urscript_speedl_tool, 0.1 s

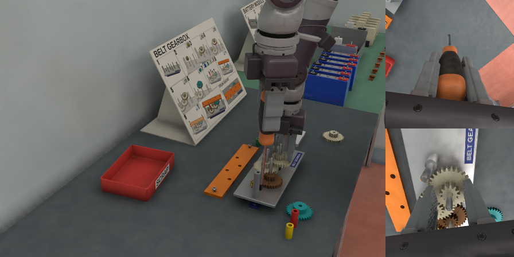R 235 613 1020, -1 100 0, 95 0 -30, 39. L 136 360 713, 0 100 0, 10 0 -100, 30. Base. Camera 1541, 1 47 88, 100 -2 0

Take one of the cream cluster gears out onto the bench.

speedl(in_tool([0.000, 0.000, 0.000, 0.01, 0.04, -0.01]), a=5) # right
rq_move(150) # right
speedl(in_tool([0.000, 0.000, 0.000, 0.00, 0.00, 0.00]), a=5) # left
rq_move(199) # left
set_base([0.000, 0.000, 0.00])
